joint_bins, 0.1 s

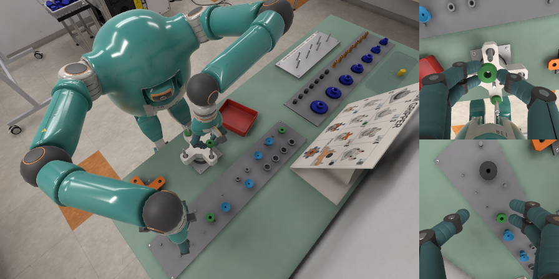R joints 119 57 -77 70 -81 94 62, 623 -198 130, 0 1 -100, -93 38 0, 54, tips 0 -36 145, 12 35 146, -12 35 146. L joints 139 46 -88 98 -66 85 -14, 461 1 172, 2 0 -100, -6 -100 0, 20, tips 0 18 145, 12 -18 146, -12 -19 146. Torso joints 374. Base. Camera 745 -158 756, -43 25 -87, 57 82 -5

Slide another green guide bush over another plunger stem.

128 128 128 128 128 128 128 111 128 128 128 128 128 128 128 128 128 128 129 128 129 127 128 127 10 128 128 128 128 128 128 128 128 128 128 128 128 128
